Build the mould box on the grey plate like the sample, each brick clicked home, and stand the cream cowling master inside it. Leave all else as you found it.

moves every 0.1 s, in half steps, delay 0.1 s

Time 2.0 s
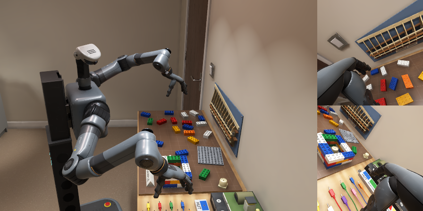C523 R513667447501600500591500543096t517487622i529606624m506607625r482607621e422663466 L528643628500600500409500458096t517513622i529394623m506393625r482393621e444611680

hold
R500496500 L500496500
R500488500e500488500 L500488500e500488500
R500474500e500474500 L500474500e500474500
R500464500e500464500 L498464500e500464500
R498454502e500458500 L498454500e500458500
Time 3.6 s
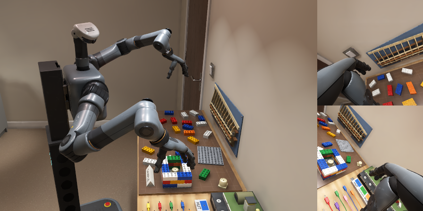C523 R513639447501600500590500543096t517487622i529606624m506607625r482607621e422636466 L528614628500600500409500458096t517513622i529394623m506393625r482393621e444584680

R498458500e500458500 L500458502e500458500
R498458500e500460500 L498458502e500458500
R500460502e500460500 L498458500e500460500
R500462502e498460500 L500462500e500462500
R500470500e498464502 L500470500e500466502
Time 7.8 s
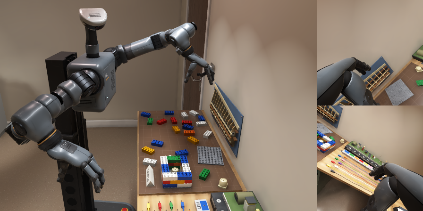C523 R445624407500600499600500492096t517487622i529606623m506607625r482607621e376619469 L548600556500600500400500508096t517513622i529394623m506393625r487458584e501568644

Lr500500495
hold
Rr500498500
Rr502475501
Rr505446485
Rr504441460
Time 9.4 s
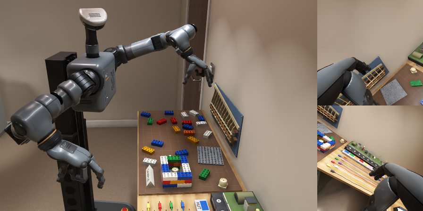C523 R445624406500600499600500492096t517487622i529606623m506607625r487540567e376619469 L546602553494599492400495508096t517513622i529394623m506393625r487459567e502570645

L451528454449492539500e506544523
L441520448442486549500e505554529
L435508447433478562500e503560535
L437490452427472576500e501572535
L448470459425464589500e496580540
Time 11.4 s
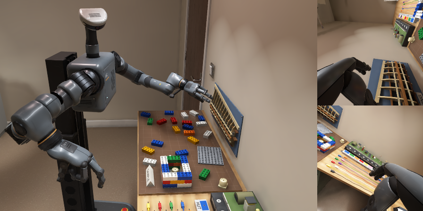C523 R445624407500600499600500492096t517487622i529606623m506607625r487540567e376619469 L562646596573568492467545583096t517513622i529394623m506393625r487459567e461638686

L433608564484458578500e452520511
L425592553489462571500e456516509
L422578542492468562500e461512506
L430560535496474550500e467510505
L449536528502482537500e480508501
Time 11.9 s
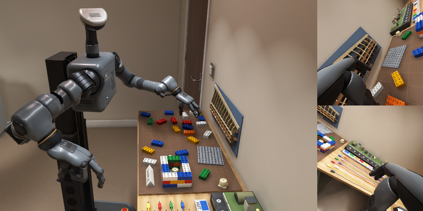C523 R445624407500600499600500492096t517487622i529606623m506607625r487540567e376619469 L541672611518598496419517557096t517513622i529394623m506393625r487459567e449642688

L466518521504490525500e488508498
L477508517506494515500e492506497
L484504512505496509500e496504497
L493500505501498504500
L498500502
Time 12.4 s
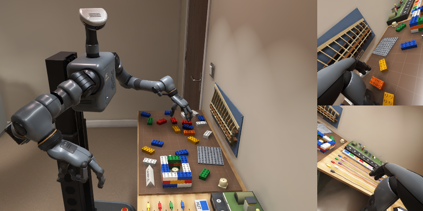C523 R445624407500600499600500492096t517487622i529606623m506607625r487540567e376619469 L533676615501600500413501550096t517513622i529394623m506393625r487459567e447644688

hold
hold
L500500488502504500500t500498501i500501501m500502500
L500500476502508500500t500493502i499507501m500507500
L501502458500514500500t500489502i499511501m500512500
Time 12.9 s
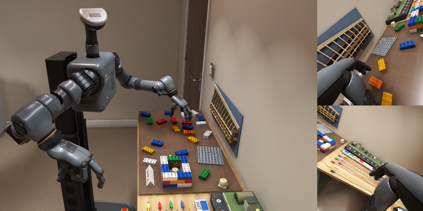C523 R445624407500600499600500492096t517487622i529606623m506607625r487540567e376619469 L532676614500600500414500552096t517512622i529395624m506394625r487459567e447644688

L499504441500520500500t500490501i499514501m500512500
L499504429500524500500t500488500i499512500m500512500
L498506423500524500500t500490500i499511500m500512500
L498508421500524500500t500490500i499511500m500512500
L498510421500524500500t500488500i499511500m500512500
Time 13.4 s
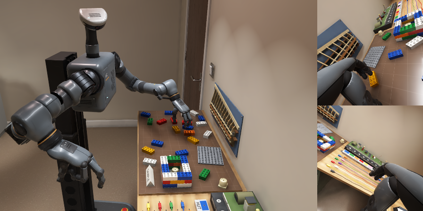C523 R445624407500600499600500492096t517487622i529606623m506607625r487540567e376619469 L532678596500600501426500568064t517495624i527415625m506413625r487459567e457646681

L498512421500524500500t500489500i500505500m500505500
L498514423498524500500i500504500m500505500
L498516423498524500500t500500499i500503500r500500499
L498518423500524500500t500501500i500502500r500501500
L498520423500526500500t500499500i500501500
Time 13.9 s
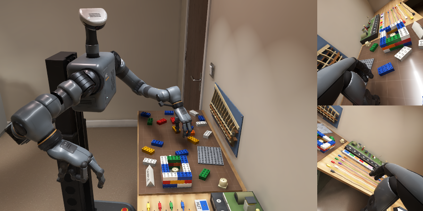C523 R445624407500600499600500492096t517487622i529606623m506607625r487540567e376619469 L532682572500600501446499584044t517485623i526424625m506423625r487460566e471648666

L500524425500524500500t500494499i500503499m500502499r500500498
L498528433500522500500t500499500i500500499m500501500r500499500
L499526443498522500500t499500500i500499500
L500522460498516500500t500501500m500499500r500500501
L500516476498510500500m500499500
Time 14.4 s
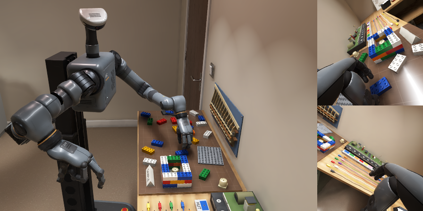C523 R445624406500600499600500492096t517487622i529606623m506607625r487540567e376619469 L533689555500600501464499593042t517482623i526424625m506424624r487459567e479648653

L500506488
L498502498500502500500
hold
hold
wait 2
L497508504
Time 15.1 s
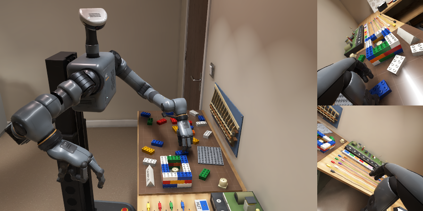C523 R445624406500600499600500492096t517487622i529606623m506607625r487540567e376619469 L532690554500600501467499594042t517482623i526424625m506424624r487460567e479648652

L495518505498498500500
L495528503
L498532502
L500526500
L500520500t500498500i500503500m500502500
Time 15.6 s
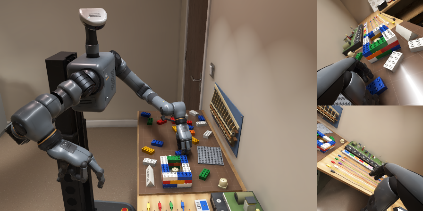C523 R445624407500600499600500492096t517487622i529606623m506607625r487540567e376619469 L531696555500600500466500594042t517482623i526424625m506424624r487460567e477649653

L500514500t500492500i499508500m500508500
L500508500t500489500i499512500m500512500
Lt500492500i499507500m500508500
Lt500498500i500501500m500500499r500500499
L500502502t501495499i500501499m500500499r500500497
Lm500500499
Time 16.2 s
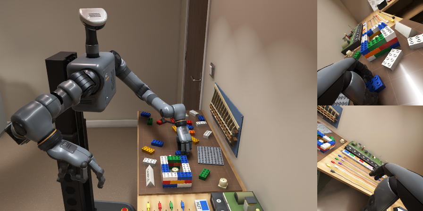C523 R445624406500600499600500492096t517487622i529606623m506607625r487540567e376619469 L532699554500600500466500594028t517476624i525431625m506431625r487460566e477650652

Lt501493499i500505499m500504499r500500497
Lr500500497
L500496500t500494499r500500497
L500488500r500500497
L506476503500494500500r500500497
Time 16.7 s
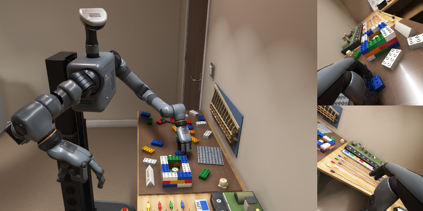C523 R445624406500600499600500492096t517487622i529606623m506607625r487540567e376619469 L532699555500600500466500594028t517476624i525431625m506431624r487459562e477650652

L513466506500484500500
L527462510500470500500
L540468514500456500500r500499499
L550478518500444500500
L555486521500438500500
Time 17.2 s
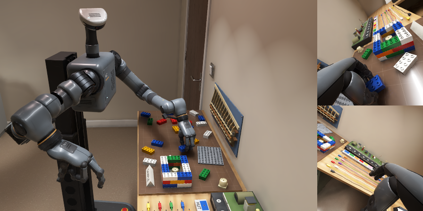C523 R445624407500600499600500492096t517487622i529606623m506607625r487540567e376619469 L537691557500600500446500584028t517476624i525432625m506431624r487459558e476650652

L557490523500436500500
L557496523500436498500
L555500523500436498500
L549504520500440500500
L540506514500450500500
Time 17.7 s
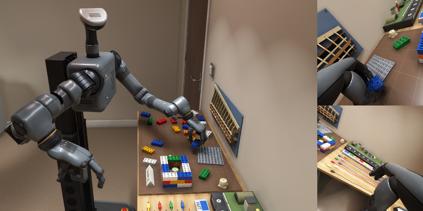C523 R445624407500600499600500492096t517487622i529606623m506607625r487540567e376619469 L554688564500600500406500534028t517476624i525432625m506431624r487459558e475654640

L529506511502462498500
L515504506502478498500
L506502503500492500500
L502500502500498500500
hold
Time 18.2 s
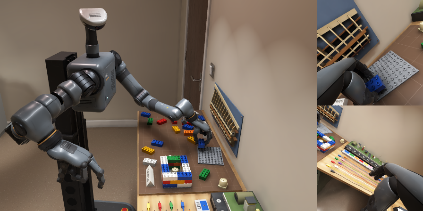C523 R445624406500600499600500492096t517487622i529606623m506607625r487540567e376619469 L559690566500600500401500510028t517476624i525432625m506431624r487459558e476653636

hold
L498510502
L495520503498498500500t501493499m500503500r500499500
L497526504
L500524500
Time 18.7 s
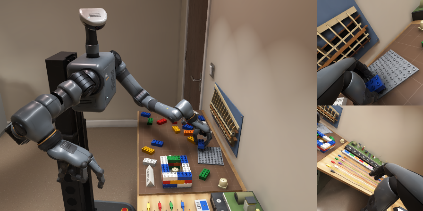C523 R445624406500600499600500492096t517487622i529606623m506607625r487540567e376619469 L558692566500600500400500509028t517476624i525432625m506431625r487458558e474654636

L500520500
L500516502
L498510502e507496509
L496504499e510492512
L498502498
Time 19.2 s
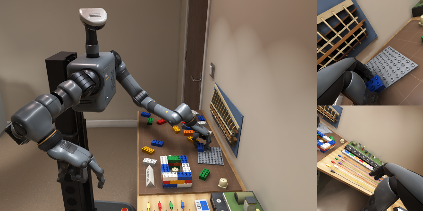C523 R445624406500600499600500492096t517487622i529606623m506607625r487540567e376619469 L558696566500600500400500509028t517476624i525432625m506431625r487458558e474654637

L501502496
L502502498
L504504501
L502504502
Lt501494499i500503499m500502499
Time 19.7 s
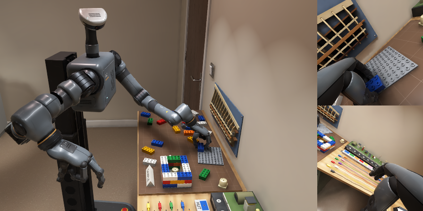C523 R445624407501600499600499492096t517487622i529606623m506607625r487540567e376619469 L558696566500600500400500509028t517476624i525432625m506431625r487458558e475654637

L500504500t500498500i500501500m500501500
Lt500501500i500499500m500499500
Lt500501500i500498500m500498500
Lt500502500i500498500m500498500
Lt500502500i500497500m500497500
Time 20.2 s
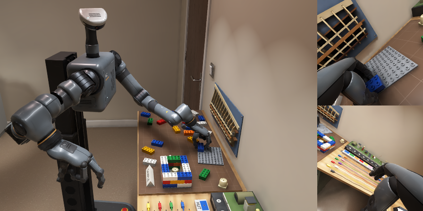C523 R445624407500600499600500492096t517487622i529606623m506607625r487540567e376619469 L558697566500600500400500509030t516477624i526430625m506430625r487458558e475654637

Lt500505500i501493500m500494500r500501501
Li501492500m500492500r500501504
Li500495500m500493500r500501505
Li500499500r500501506
Li500501500m500499500r500501505
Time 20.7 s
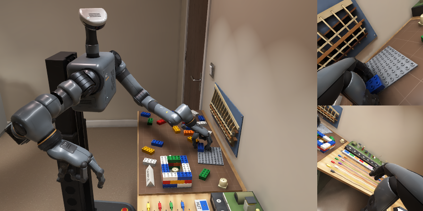C523 R445624406500600499600500492096t517487622i529606623m506607625r487540567e376619469 L558697566500600500400500509044t516482624i526423625m506422625r487459563e475654637

L500498500m500502500
L500492500i500501500
L500482500m500502500
L500474502
L500470500
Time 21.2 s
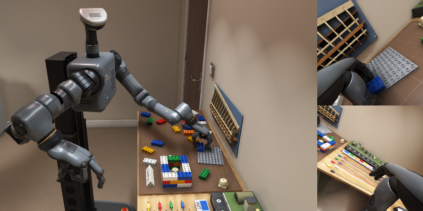C523 R445624406500600499600500492096t517487622i529606623m506607625r487540567e376619469 L558695566500600500400500509042t516483624i526424625m506424624r487460566e475654637

L502472500
L514482500
L529492498
L535500497
L533504499
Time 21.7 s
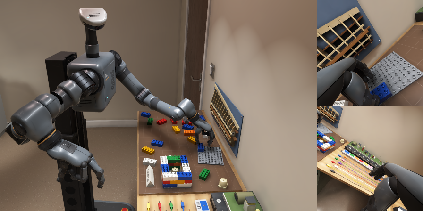C523 R445624407500600499600500492096t517487622i529606623m506607625r487540567e376619469 L563690566500600500400500509042t516483624i526424625m506424624r487460566e479651635

L520514501
L508522501500500500500
L500526500e503498505
L498526500e507496509
L498536502t502500500e503498509
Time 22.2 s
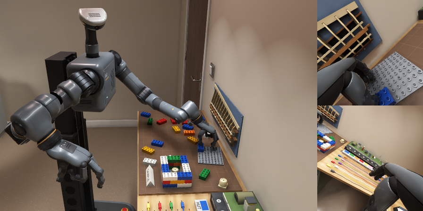C523 R445624407501600499600499492096t517487622i529606623m506607625r487540567e376619469 L566692566500600499400500510042t515482623i526424625m506424624r487460566e481649635

L499544504e499500508
Le497504508
L499538504t503500501
L499538504
Lt504500501
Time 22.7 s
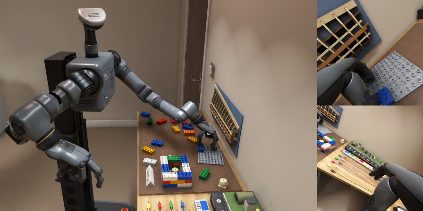C523 R444624407501600499600499492096t517487622i529606623m506607625r487540567e376619469 L566693566499600499400499510042t515482623i526424625m506424624r487460566e482648636

L499532504
L500508502
L498480500t504501501
L494470497t503502501
L486476502t500501500
L473490506t498500500
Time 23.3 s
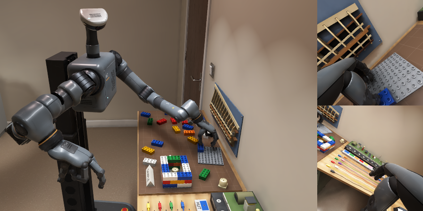C523 R446624406500600499600500492096t517487622i529606623m506607625r487540567e376619469 L565690565499600500400499509042t519483624i526424625m506424624r487460566e482648637

R500498502 L465496507
L471504505
L483512503
L494522501
L498530500
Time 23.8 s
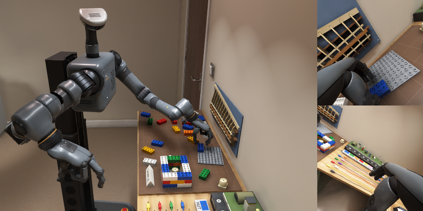C523 R446624407500600499600500492096t517487622i529606623m506607625r487540567e376619469 L559690566500600500400500509042t517483624i526424625m506424624r487460566e478651640

L498530500
L500524500
L500514500
R498500500 L500504498
hold
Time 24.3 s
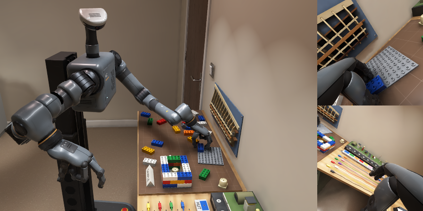C523 R446624407500600499600500492096t517487622i529606623m506607625r487540567e376619469 L558696567500600500400500509042t517483624i526424625m506424624r487460566e477652639

Lt500497500i500503500m500503500
Lt500491500i499509500m500508500
Lt500488500i499512500m500512500
Lt500498500i500501500m500501500
Lt500495499i500501499m500500499r500500499
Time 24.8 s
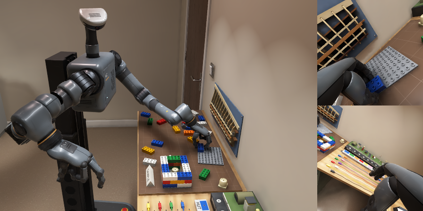C523 R445624406500600499600500492096t517487622i529606623m506607625r487540567e376619469 L558696566500600500400500509028t517476624i525432625m506431625r487460566e477652639

Lt500494498m500500499r500500497
L498500500t500492498i500505499m500504499
L494500501t500494499r500500497
L486500500r500500497
L476500500
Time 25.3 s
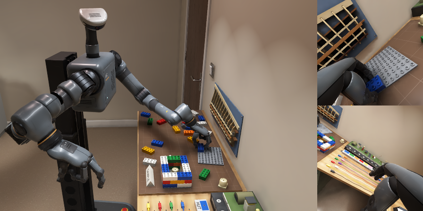C523 R445624406500600499600500492096t517487622i529606623m506607625r487540567e376619469 L557696566500600500400500509028t517475624i526431625m506431624r487460563e476653640

L468500499r500500497e490506515
L464500498
L465500501
L472502500r500499499
L482500499t501495499i500503499m500502499
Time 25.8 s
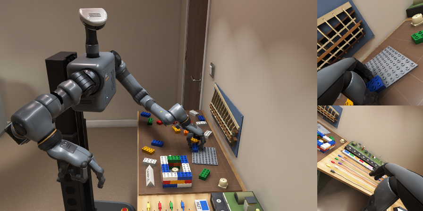C523 R445624406500600499600500492096t517487622i529606623m506607625r487540567e376619469 L550696566500600500400500509028t517476624i526431625m506431624r487460559e473655642

L490500498t500498500i500501500m500501500
Lt500501500i500499500m500499500r500501501
Lt500502500i500499500m500499500
Lt500502500i500498500m500498500
Lt500503500i500497500m500497500
Lt500506500i501495500m500494500r500500501
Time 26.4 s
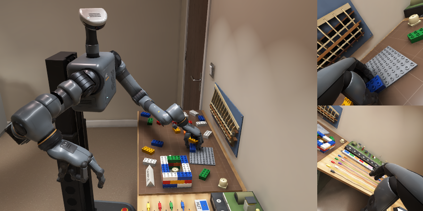C523 R445624406500600499600500492096t517487622i529606623m506607625r487540567e376619469 L547696566500600500400500509033t517478624i526429625m506428624r487460560e472656643

Lt500505500m500496500r500500504
Lr500500505
Lt500501500r500500505
hold
L500496502r500500502
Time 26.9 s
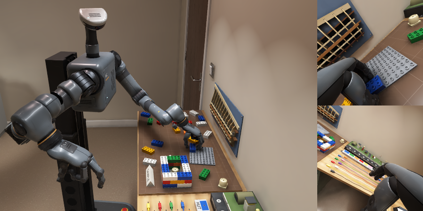C523 R445624406500600499600500492096t517487622i529606623m506607625r487540567e376619469 L547696566500600500400500509042t517483624i526424625m506424624r487460566e472656643

L500490502
L500478500
L500466500
L498466500
L500472500
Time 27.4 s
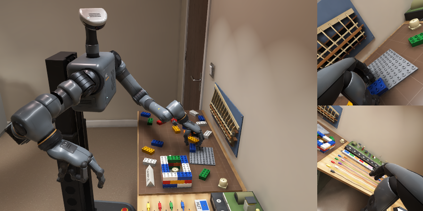C523 R445624406500600499600500492096t517487622i529606623m506607625r487540567e376619469 L547690566500600500400500509042t517483624i526424625m506424624r487460567e473655643

L500482500
hold
hold
hold
L503500509500504500500t500505500i501494500m500494500
L507500517500506500500t500510500i501489500m500489500
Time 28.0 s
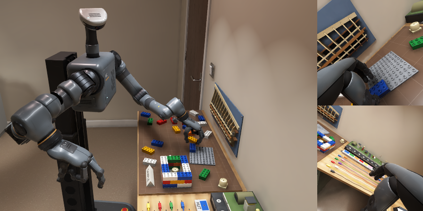C523 R445624406500600499600500492096t517487622i529606623m506607625r487540567e376619469 L547688566500600500400500509042t517483624i526424625m506424624r487460567e473655643

R500500502 L513500530500508500500t500515500i501484500m500484500
L520500542500512500500t500518500i501485500m500483500
L524498550500514500500t501515500i501486501m500482500
L526498555500514500500t500515498i501488500m500485500
L526498555500514500500t500510498e503484547
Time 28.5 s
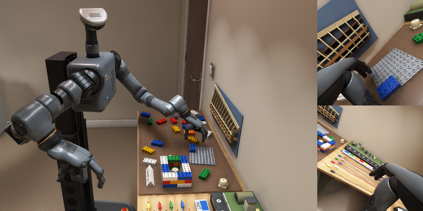C523 R445624407500600499600500492096t517487622i529606623m506607625r487540567e376619469 L552688576500600500402500520088t517505624i528401625m506400625r487460567e473653653

L526498555500514500500i501494498
L525498557500516500500
L525502557500516500500m500499500
L525500557500514500500
L526502555500514500500i500498499
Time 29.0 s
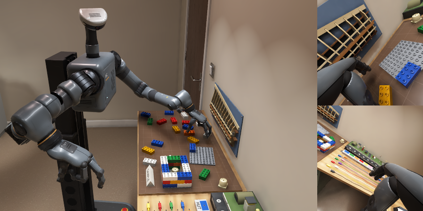C523 R445624407500600499600500492096t517487622i529606623m506607625r487540567e376619469 L558688591500600500406500534096t517513622i529396624m506393625r487460567e473648664

L526504555500514500500
L526504555500514500500
L524504552500514498500
L521506544500512498500
L515508533500510500500
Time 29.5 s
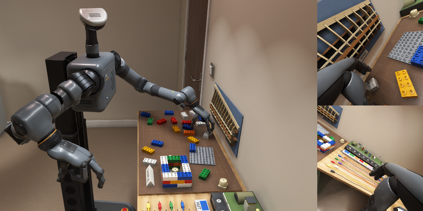C523 R445624407500600499600500492096t517487622i529606623m506607625r487540567e376619469 L565689606500600500411500546096t517513622i529398625m506393625r487460567e472643672

L509506522500506500500
L504504511
hold
hold
hold
hold
